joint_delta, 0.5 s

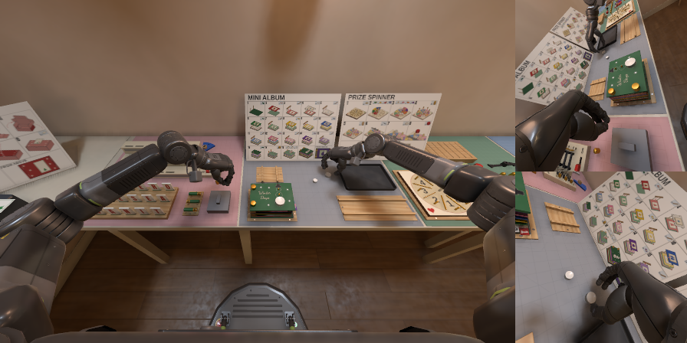R joints 76 50 -91 66 107 -41 -35, 589 -319 45, 0 0 -100, 76 65 0, 36, tips 15 21 124, 24 72 125, 6 72 125, -10 40 66, -22 39 59. L joints 58 45 -60 105 74 -63 -9, 464 116 115, 0 0 -100, -50 87 0, 0, tips 15 -42 124, 24 -51 125, 6 -50 125, -10 -41 60, -22 -41 55. Torso joints 312. Base. Head 0 47. Camera 85 -1 601, 66 0 -75, 0 -100 0

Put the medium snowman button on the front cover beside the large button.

R472481492466525527463500t500500500i500499500m500500500l500500500 L499500499499499501499500t500497499i500502499m500502499r500500500l500500500 T501 B500500500
